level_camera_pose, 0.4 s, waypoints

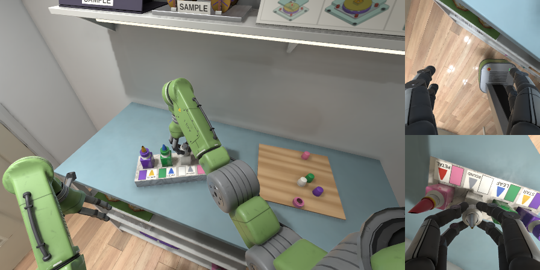R -72 538 465, 1 100 0, -91 1 -42, 12, tips 19 -14 146, 18 14 146, -18 14 146, -18 -15 146. L -391 599 218, 0 100 0, 99 0 17, 126, tips 18 74 147, 18 -74 147, -18 -74 147, -18 74 147. Base. Head -10 45. Camera 673, 0 71 71, 100 0 0
R482634366501600500409501458012t500500500i500500500m500500500r500500500 L402650304500600500599500517126t500500500i500500500m500500500r500500500 B500500500 E500500

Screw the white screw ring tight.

R482634366500600499411501545000t499510496i500487495m500485494r500515494 L403650304500600500599500517126 E501500
